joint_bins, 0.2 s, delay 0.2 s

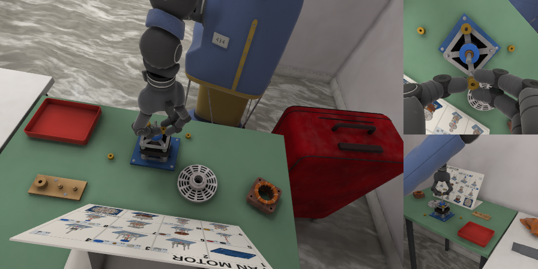R joints 139 28 -120 119 -65 34 40, 634 -93 149, 0 1 -100, -74 67 1, 5, tips 0 -15 158, 15 13 159, -15 12 159. Torso joints 443. Base. Camera 1002 62 688, -60 -7 -80, -29 95 13

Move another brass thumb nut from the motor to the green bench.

133 137 128 138 125 128 128 0 128 128 128 128 128 128 128 128 128 128 128 128 128
